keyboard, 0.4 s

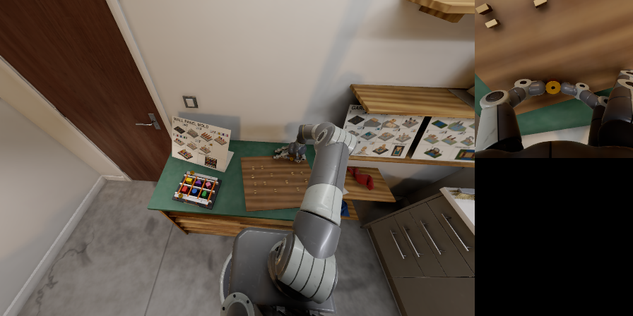R 388 918 688, -5 100 2, -95 -5 31, 24, tips 0 -26 157, 30 120 161, 0 21 160, -30 121 160. Base. Camera 1792, 0 79 61, 100 0 0

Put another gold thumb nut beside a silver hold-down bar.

> x19 thumb 0 13 -6 index 0 0 1 middle 0 -18 -10 ring 0 1 0
